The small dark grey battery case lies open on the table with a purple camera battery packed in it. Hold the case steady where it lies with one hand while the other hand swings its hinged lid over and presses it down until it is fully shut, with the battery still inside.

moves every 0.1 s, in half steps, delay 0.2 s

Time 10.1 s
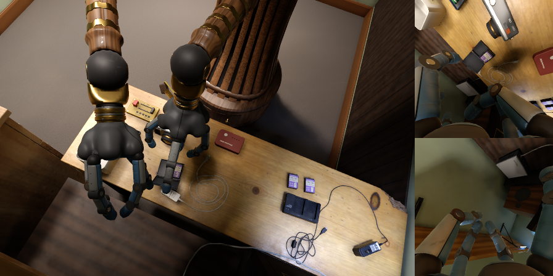C568 R463642265507542410594467492016t500482679i640500661m500518679r482500679e450590431 L494677310492594466522535591086t500466620i583500679m500361661r473500679e554610424

R503536502e502532491 L503536500t500501498e496534492
R503536502e502532491 L503536500e495534491
R504532501e501532493 L503530502e493534492
R503518502e498526493 L503518502e495528493
Lt500499502
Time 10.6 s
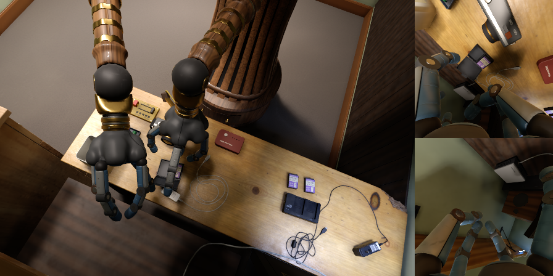C568 R463653265507542410594467492016t500482679i640500661m500518679r482500679e450600431 L494688310492594466522535591086t500466620i583500679m500361661r473500679e554621424

hold
R506498502
hold
Lt500501499
R502502501 L500506500t500501498
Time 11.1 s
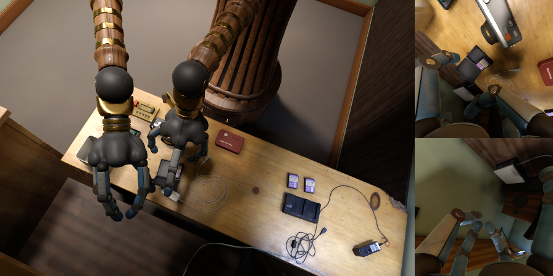C568 R464654265507542410594467492016t500482679i640500661m500518679r482500679e449605432 L494689310492594466522535591085t500465622i583500679m500361661r473500679e554626425

R502506501 L495516496503500500500
R501512498500498500500 L494530495t500500501
R501518496501498498500 L495544496
R500520497 L498554499
R501520498503498500500 L502556501
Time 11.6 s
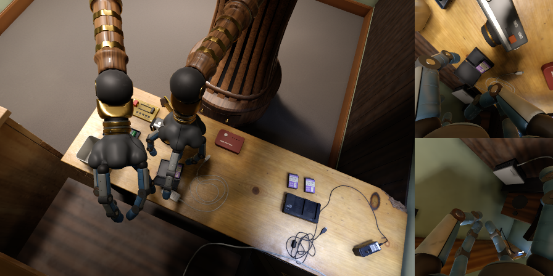C568 R463657265508542410594467492016t500482679i640500661m500518679r482500679e449604431 L493695309492594467522534591086t500466621i583500679m500361661r473500679e553624422

R503520500 L502552504t500500498
R498514499 L503542502
R503512500 L503532502
R502508501 L503522502t500500501
R503506502 L503516502
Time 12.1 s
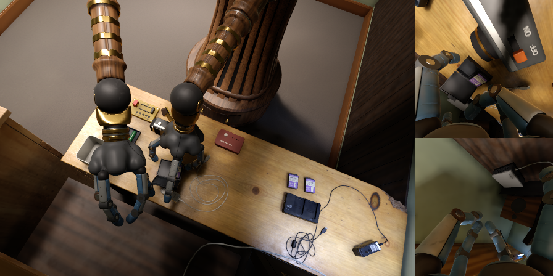C568 R462663263509543410594466493016t500482679i640500661m500518679r482500679e450600427 L493709308492594467522534591086t500466620i583500679m500361661r473500679e554624419

R505502504503498500500 L502510501t500500502
L502506501
R503498502500500500500
Lt500500499i499500500r498502501
L503506502t500500498
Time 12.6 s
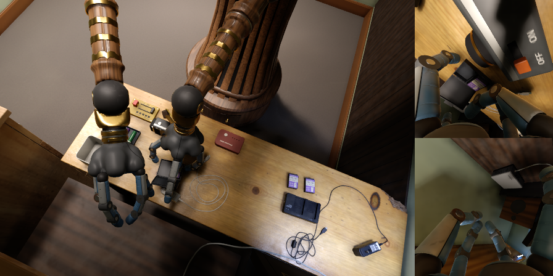C568 R462664263510544411594466493016t500482679i640500661m500518679r482500679e450597424 L493712309492594467522534591086t500466622i582500679m500361661r473499678e554624418

Lr497503502
Lr496504502
hold
R506496505
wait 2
R503498505
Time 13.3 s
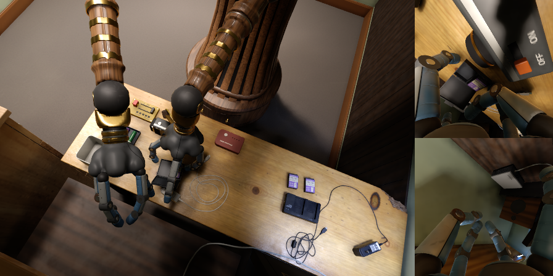C568 R462664263510544411594466493016t500482679i640500661m500518679r482500679e450598424 L492712309492594467522534591086t500466620i582500679m500361661r473499679e554624418

hold
R505498504 Li501500500r500501500
L504502501t500500501r499501501
L504498501t500500502r499502501
Li501501501
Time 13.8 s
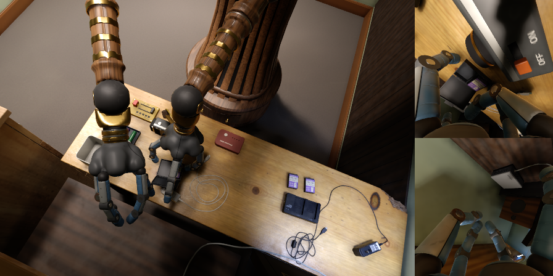C568 R462664263510544411594466493016t500482679i640500661m500518679r482500679e450598425 L493712309492594467522534591086t500466620i582500679m500361661r473499678e554624418

L503498502r497503502
Lr496503502
L503498502i499500500r496503502
Lt500500498i492500499r497502501
Li485499500r499500500
Lt500500499i494500503r500499500
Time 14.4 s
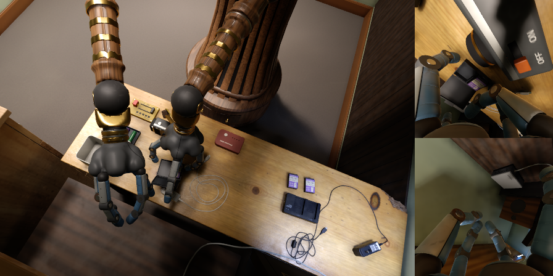C568 R462664263510544411594466493016t500482679i640500661m500518679r482500679e450598425 L493711309492594467522534591086t500466622i583501680m500361661r473501679e554624419

Lt500500501i492500502
Lt500500502i492500499r506500500
Li489500499r507500500
Li489500501r507500500
Li494500503r508500499
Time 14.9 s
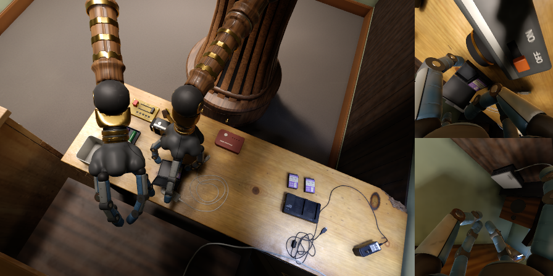C568 R462664263510544411594466493016t500482679i640500661m500518679r482500679e450598425 L493711309491594467522534591086t500466621i572500681m500361661r473500680e554624419

Li494500502r509500498
Lr510500497
Li493500500
hold
Lr508500497
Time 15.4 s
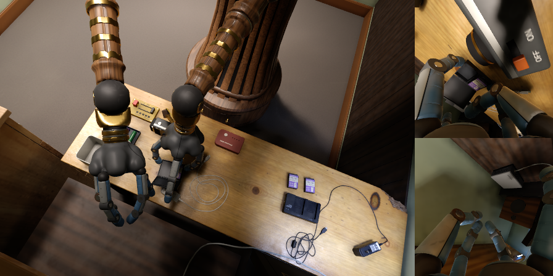C568 R462664263510544411594466493016t500482679i640500661m500518679r482500679e450598425 L493711309492594467522534591086t500466622i571500682m500361661r475500682e554624419

R505498504
R505508504
R508520503
R509532502
R509542502
R508536503502500501500
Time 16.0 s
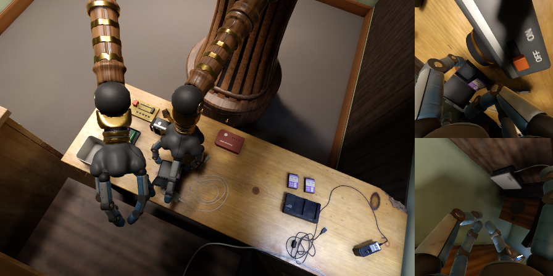C568 R463667263510544411594466493016t500482679i640500661m500518679r482500679e451598424 L493711309492594467522534591086t500466622i572499682m500361661r476500682e554624419

R506522505
R509516515
R513510526504500501500
R515498532510498500500
R516484535514496501500
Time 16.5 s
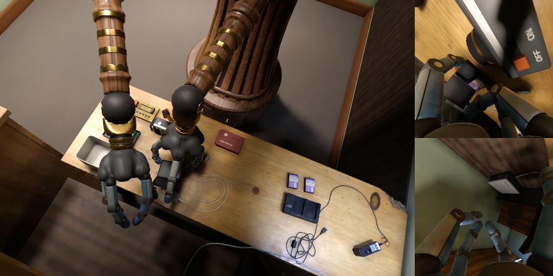C568 R464676263510544411594466493016t500482679i640500661m500518679r482500679e457597420 L493711309491594467522534591086t500466622i572500682m500361661r476500682e554624419

R520488539518494499500
R522498540520494498500e468480508
R522508537521494499500
R524518534523492500500
R519526525523492500500
